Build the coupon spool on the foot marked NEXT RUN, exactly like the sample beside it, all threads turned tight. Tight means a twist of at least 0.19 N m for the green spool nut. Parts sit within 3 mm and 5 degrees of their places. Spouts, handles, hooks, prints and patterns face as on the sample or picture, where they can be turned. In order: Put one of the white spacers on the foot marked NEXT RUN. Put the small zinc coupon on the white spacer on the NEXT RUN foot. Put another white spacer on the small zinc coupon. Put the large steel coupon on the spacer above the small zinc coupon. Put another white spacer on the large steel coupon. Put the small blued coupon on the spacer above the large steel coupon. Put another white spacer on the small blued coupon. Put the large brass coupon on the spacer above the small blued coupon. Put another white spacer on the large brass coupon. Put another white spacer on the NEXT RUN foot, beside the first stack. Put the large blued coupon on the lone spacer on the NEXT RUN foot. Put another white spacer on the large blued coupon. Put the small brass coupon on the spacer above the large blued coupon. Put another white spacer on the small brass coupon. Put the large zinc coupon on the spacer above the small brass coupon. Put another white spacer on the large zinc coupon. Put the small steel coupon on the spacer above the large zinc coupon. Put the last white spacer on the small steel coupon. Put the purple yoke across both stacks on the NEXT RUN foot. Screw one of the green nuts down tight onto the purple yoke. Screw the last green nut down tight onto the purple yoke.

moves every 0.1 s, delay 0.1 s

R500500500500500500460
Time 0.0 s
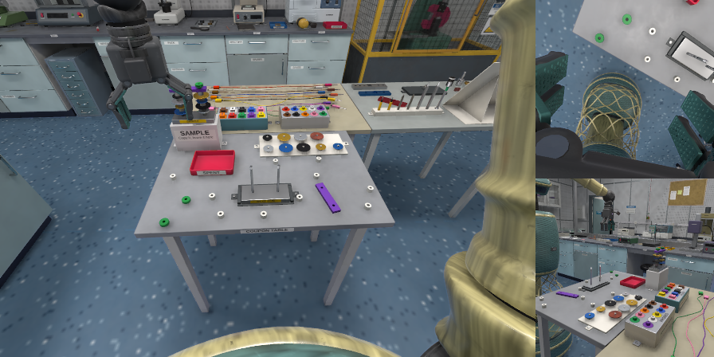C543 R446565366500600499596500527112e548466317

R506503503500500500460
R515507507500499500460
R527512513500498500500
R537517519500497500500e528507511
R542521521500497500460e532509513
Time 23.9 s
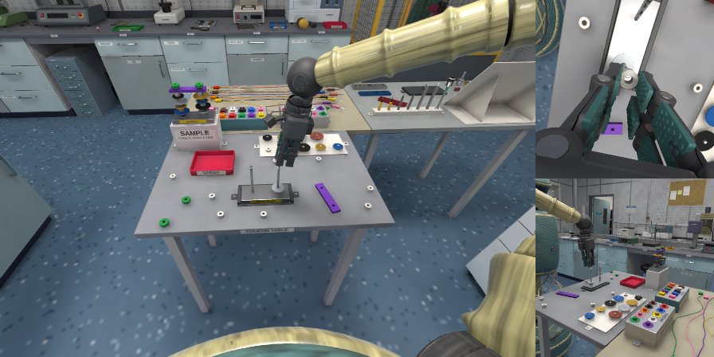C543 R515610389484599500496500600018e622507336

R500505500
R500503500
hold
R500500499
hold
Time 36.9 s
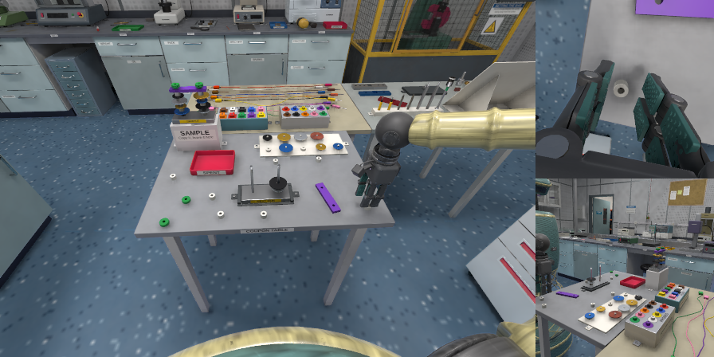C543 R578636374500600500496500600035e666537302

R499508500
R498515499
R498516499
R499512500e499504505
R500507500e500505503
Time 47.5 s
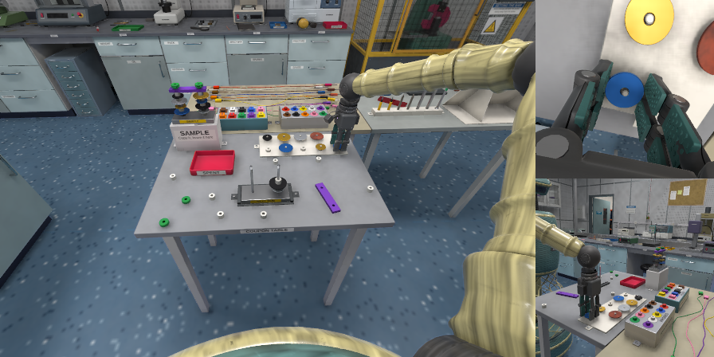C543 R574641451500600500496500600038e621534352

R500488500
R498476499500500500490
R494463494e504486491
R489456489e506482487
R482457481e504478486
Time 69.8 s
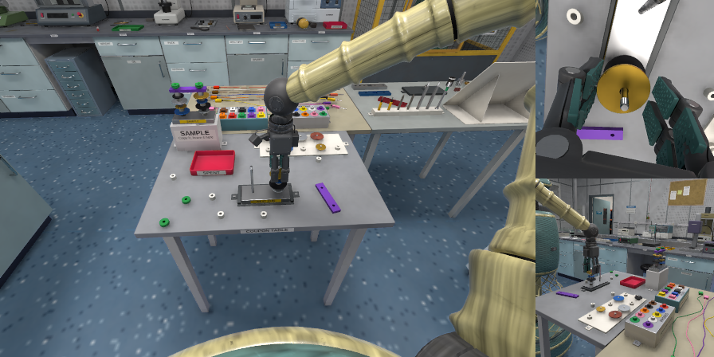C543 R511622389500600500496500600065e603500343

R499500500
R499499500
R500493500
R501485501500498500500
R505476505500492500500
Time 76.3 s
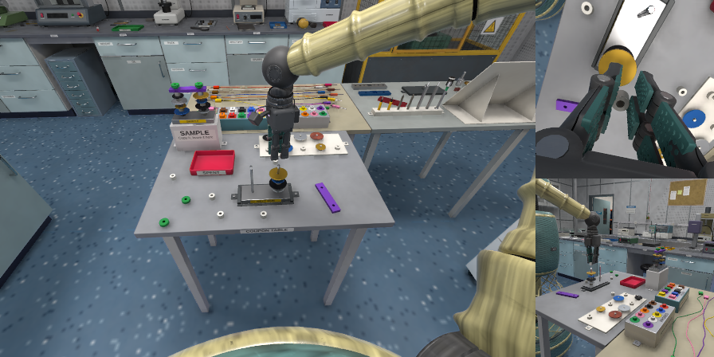C543 R510606391500600501480499598018e605497339

R497507497499510501500
hold
hold
hold
hold
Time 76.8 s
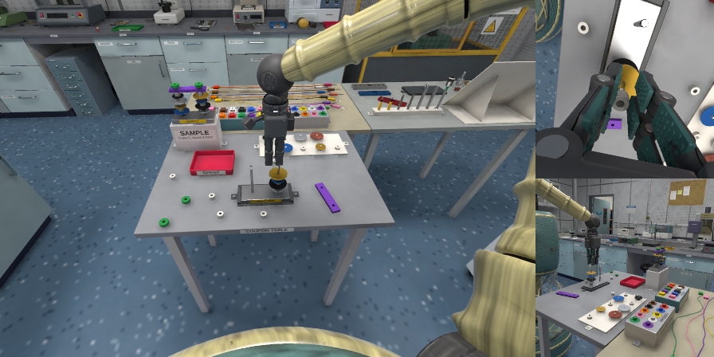C543 R507609389500600500496500600018e602496339

R500501501
R500502501
R500503500
R500504500
R499505500
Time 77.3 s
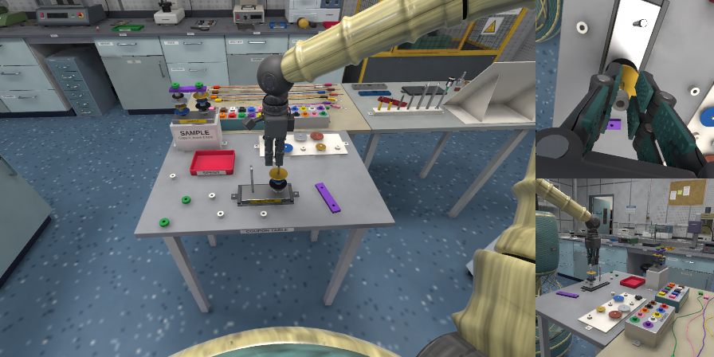C543 R508609389500600500496500600018e602496339

R499505500
hold
hold
hold
R500502500
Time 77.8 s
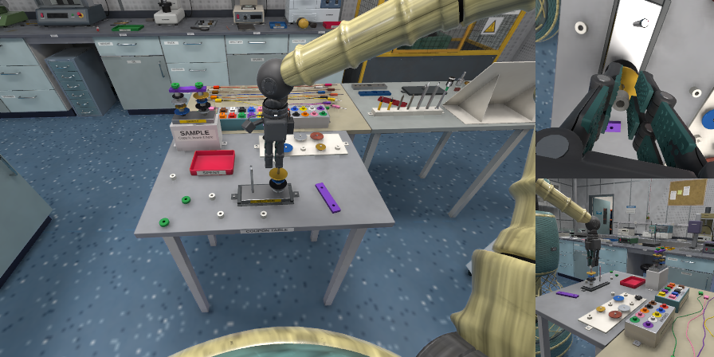C543 R507611389500600500496500600018e601496340

R499505500
R499509500
R500513500
R500515500
R500519500500500500517
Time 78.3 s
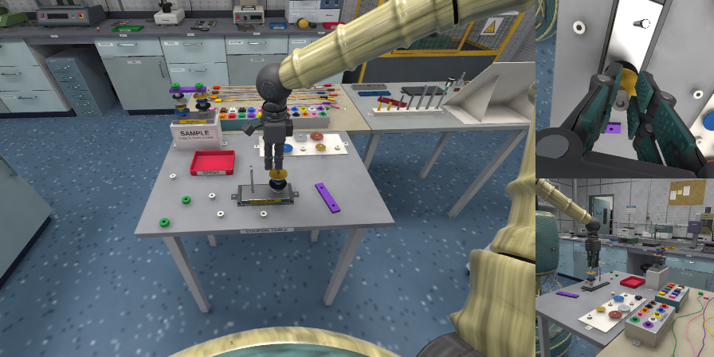C543 R507613390501600501496499600018e600496342

hold
R500518501499500502500
R500502500
R500495498
R499489499e506499497
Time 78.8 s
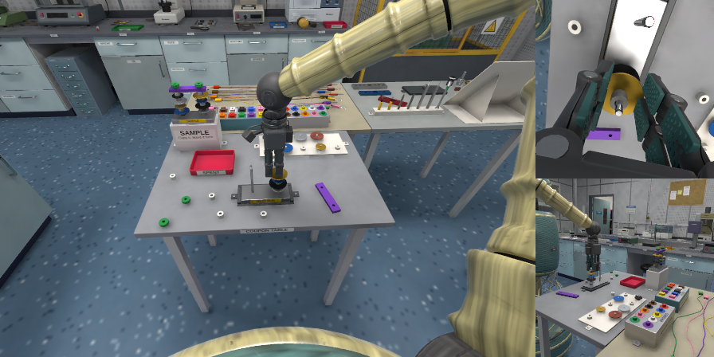C543 R507618389500600500496500600035e598498343

R498483499500499500500e507497494
R496476490500493500500e507494491
R492474480500486500500e507493490
R487489471500483500500e502495495
R485509465500483500500e495500503
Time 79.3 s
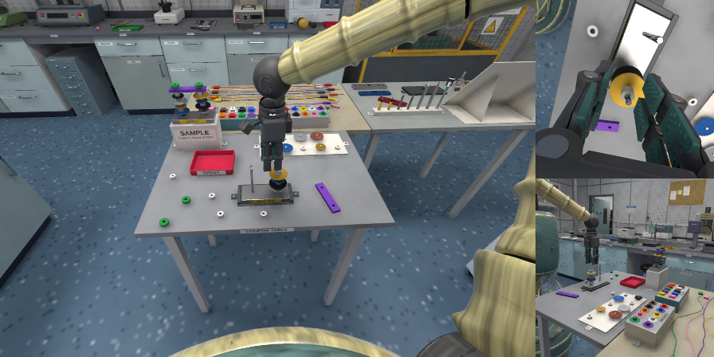C543 R505608384500600501482499598035e602495339

R485523466500483500500e490504509
R486529469500483500500e487507512
R488534474499482500500
R491537480499482500500
R494536487500483500500
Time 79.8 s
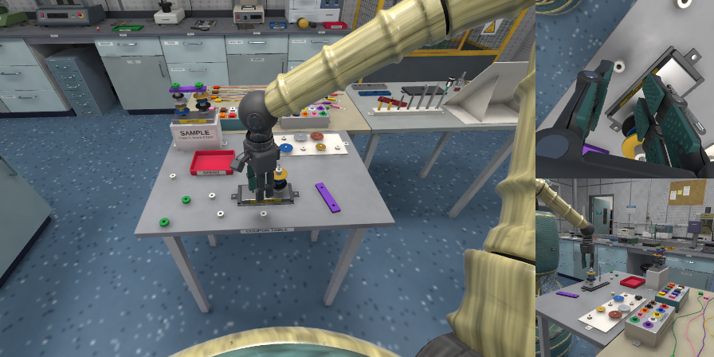C543 R498622367500600500451500587035e596497344

R497532492500483500500e491517517
R498523496500482500500
R499515499500484501500
R500507499500490500500
hold
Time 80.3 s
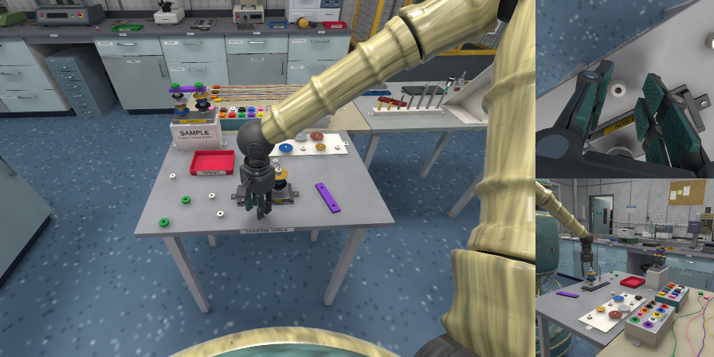C543 R496635364500600500427500569035e592505351

hold
hold
hold
hold
R501507500
R502515499
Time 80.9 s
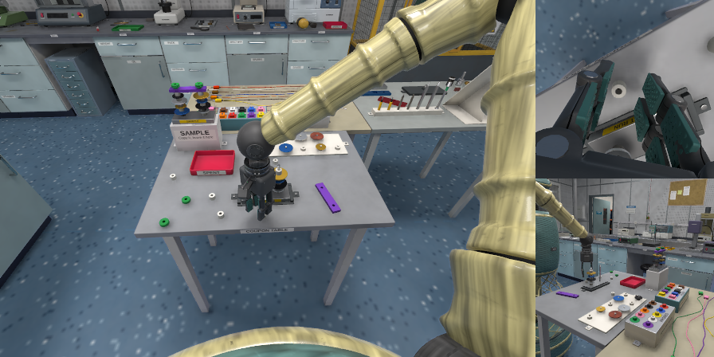C543 R497635364500600500426500568035e592505352

R501517499e497509507
R500513499e498508506
R500508499e499504504
R500504500e499501502
hold
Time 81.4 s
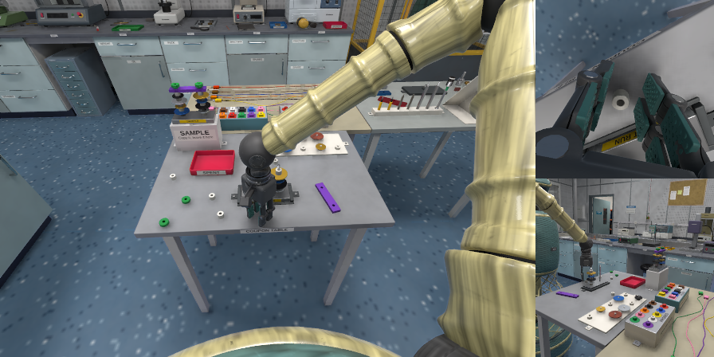C543 R497642364500600500426500568035e590508354

hold
R500499500500500500476
hold
hold
hold
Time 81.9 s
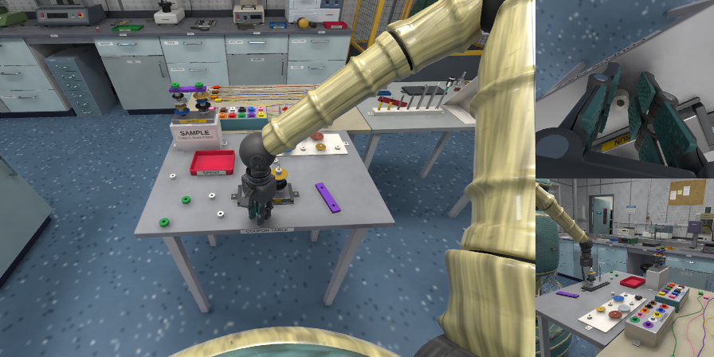C543 R497642364500600500426500568019e590509355

hold
hold
R500498500
R500489500
R500478499500501500500
R499463499500507500500
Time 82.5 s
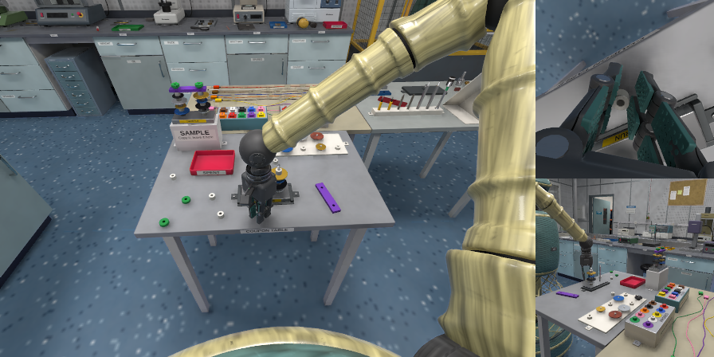C543 R497639364500600500427500568018e590508354

R499453499500514500500e515478478
R499449501500517500500e515478477
R498450504500517500500e512479478
R495450511499518500500e506480480
R491454517499518500500e499483485
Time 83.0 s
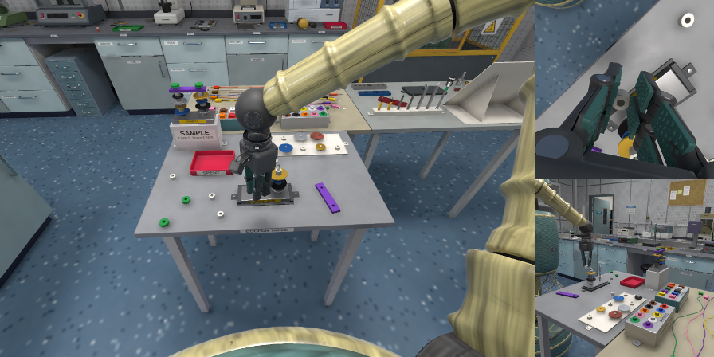C543 R496614365500600501447499585018e597497343

R486463527500517500500e489487493
R483471535500517500500e481490499
R482480538500517500500e477494504
R483487535500517500500e477496506
R488494527501518500500e479496504
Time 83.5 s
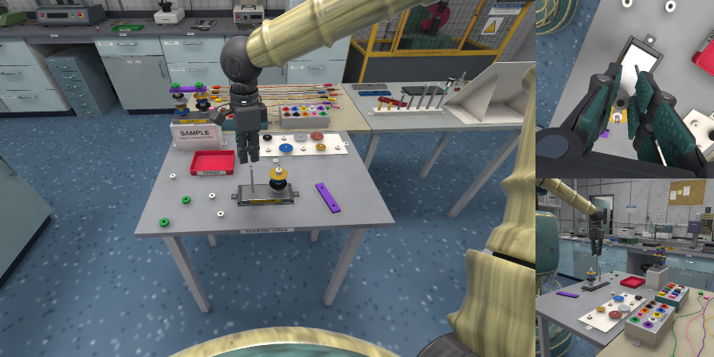C543 R489598382500600500477500597018e591490339

R492499517501517500500e484496501
R496500507501510500500
hold
R500500500
hold
hold
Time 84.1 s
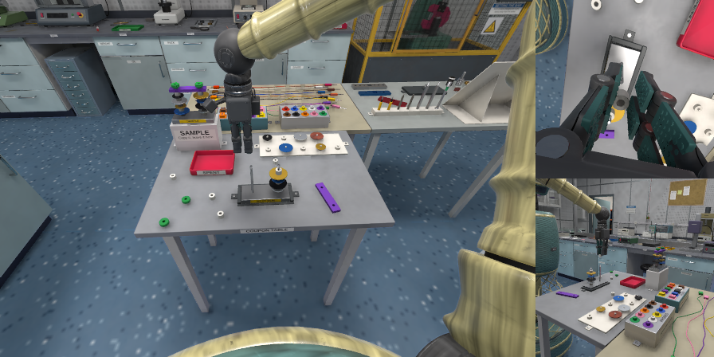C543 R486597388500600500496500600018e584489340

hold
R500500499
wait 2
R502515500
R503529500
R501529501
R500518500
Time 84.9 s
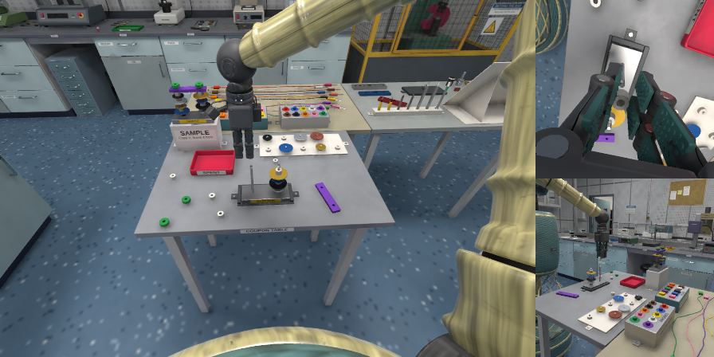C543 R487603388500600500496500600018e583490342

R500508499
R500502499
hold
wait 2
R499501500
R500503500e502504503
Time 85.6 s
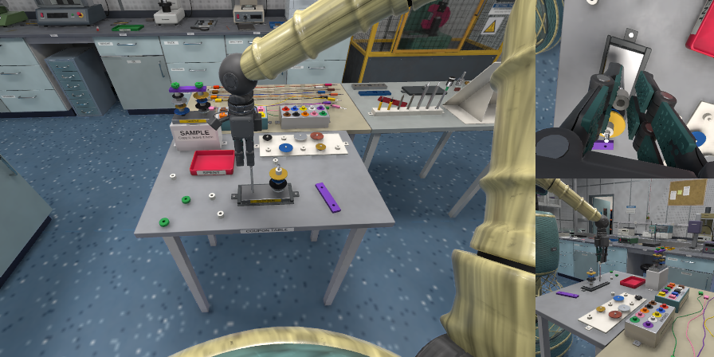C543 R487608388500600500496500600018e582491344

R500504500
R500505500
R499505499
R499505499
hold
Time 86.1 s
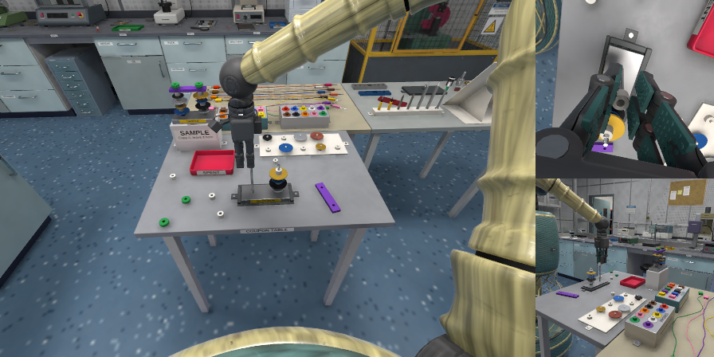C543 R487610388500600500496500600018e582493345

hold
hold
R500510500
R500523500
R500534500
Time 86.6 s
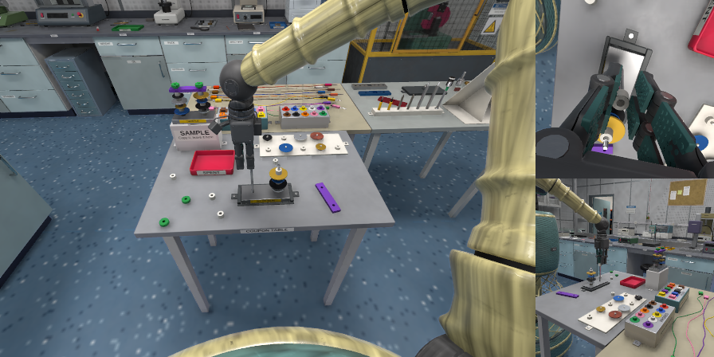C543 R487612388500600500496500600018e581493346

R500539500e489515515
R499538500e490516516
R499536500
R500527500
R500517500500500500516
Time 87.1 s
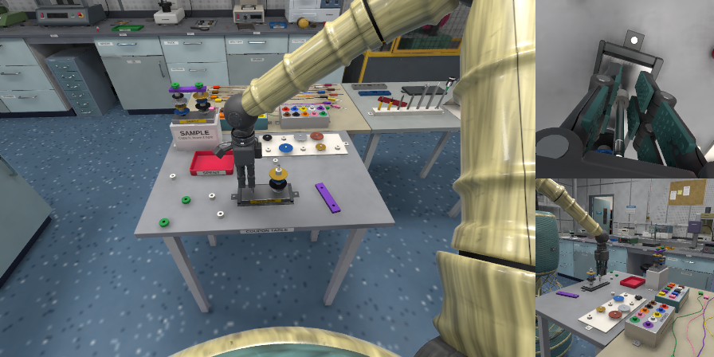C543 R487632388500600500496500600018e575501353

R500507500
hold
hold
R500497499
R500486500
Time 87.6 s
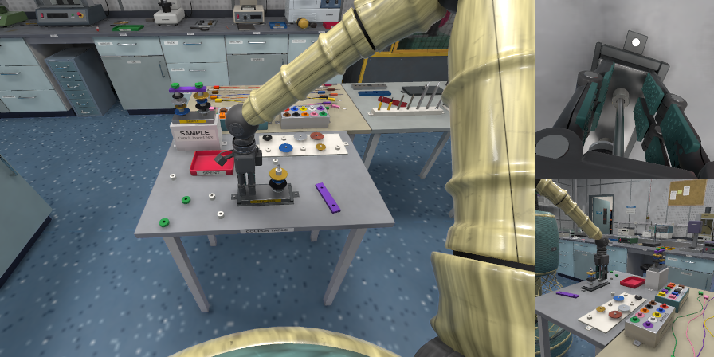C543 R487637388500600500496500600035e573502355

R500473500500500500533
R500459499e516486486
R501449500e520484483
R505447508e521486483
R510453518e520491487
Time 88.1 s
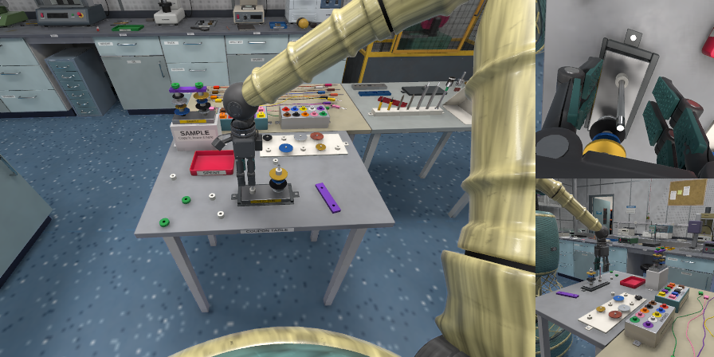C543 R487621388500600500496500600069e579496349

R517472532e518502496
R523490543e515512504
R526506548e512519511
R527512549e510521513
R527516547e507521514
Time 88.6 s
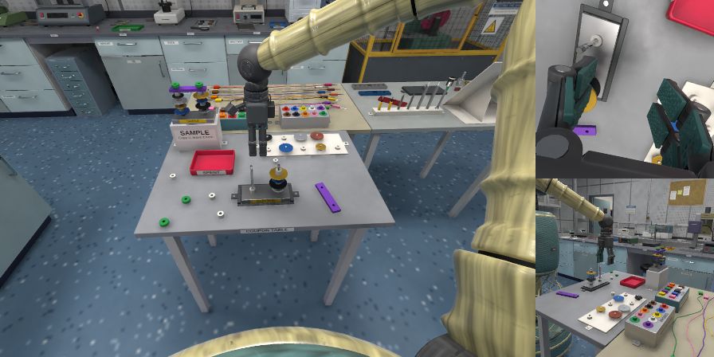C543 R497608406500600500496500600068e589498348

R526517547e505521514
R526517548e504522514
R526518546e502523514
R526520545e501524514
R524523544e498525515
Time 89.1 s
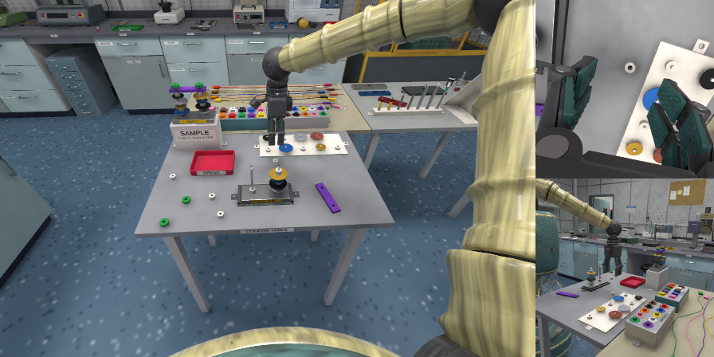C543 R512617431500600499496501600068e592511355

R520529538e497526515
R515533529e496525514
R509529517
R504521507
R500510501
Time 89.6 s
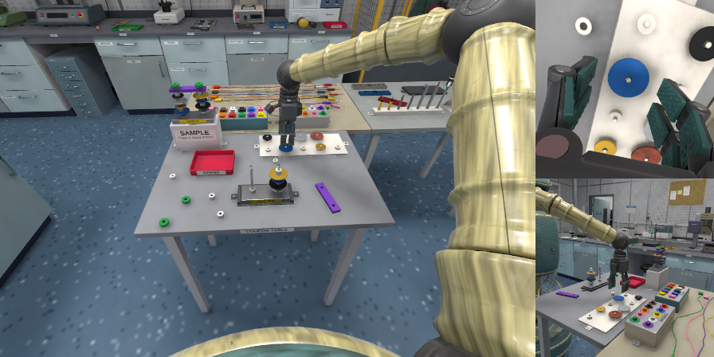C543 R522631448500600499496501600068e590524363

hold
R500500499
hold
R500501500
R499508501
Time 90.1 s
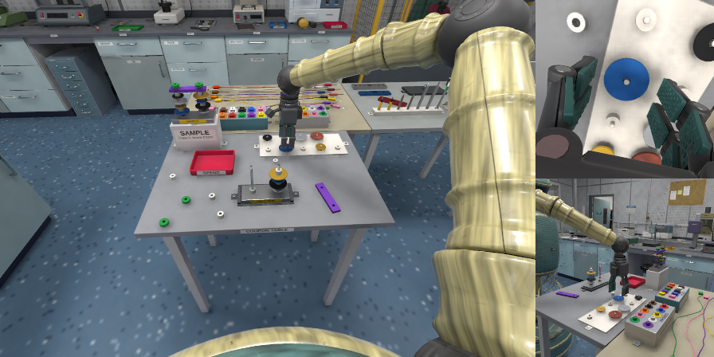C543 R522634449500600500496500600068e590525364

R499515501
R499517501
R500513501
R500507500
R499503499
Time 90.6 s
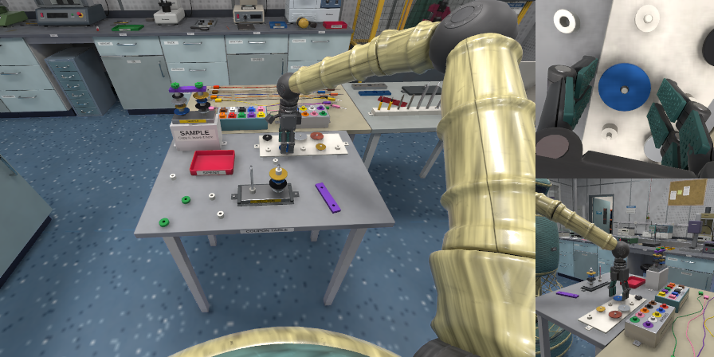C543 R522641449500600500496500600068e588528365

hold
hold
R500500500500500500479
hold
hold
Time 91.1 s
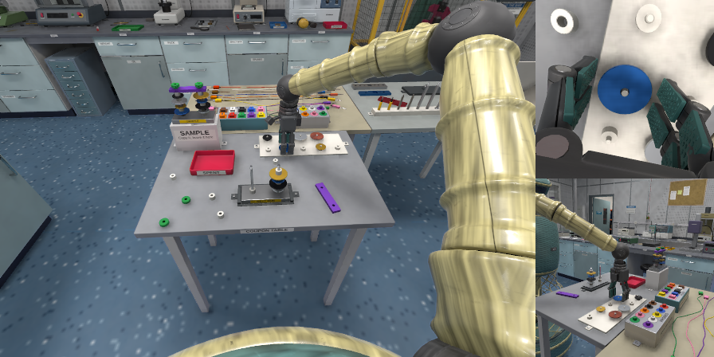C543 R522642449500600500496500600063e588528366

hold
R499498499
R499488499
R499475499500500500490e506490494
R497461493e508483490
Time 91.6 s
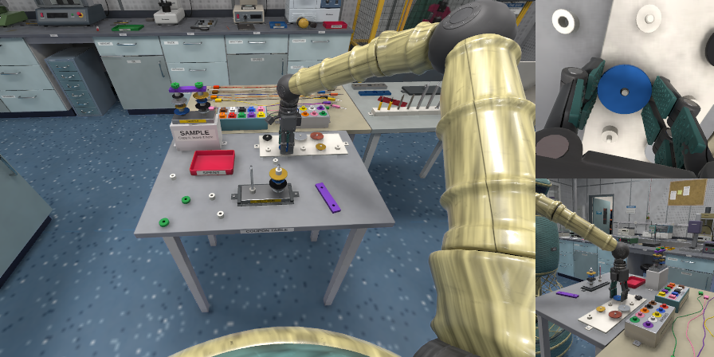C543 R522640449500600500496500600054e588527365

R493454486e507476486
R488456476e506472484
R483463467e506472483
R480473459e504474483
R478481455e502476484
